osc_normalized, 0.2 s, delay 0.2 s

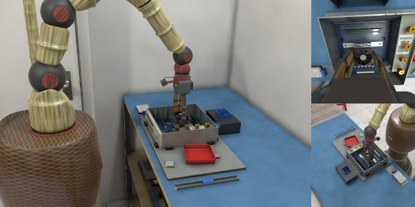R 564 121 73, 1 0 -100, 4 -100 0, 55. Camera 184 -1145 686, 19 90 -39, 98 -20 1

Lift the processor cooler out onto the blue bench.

[0.027, 0.054, 0.221, 0.000, 0.000, 0.000, 0.25]
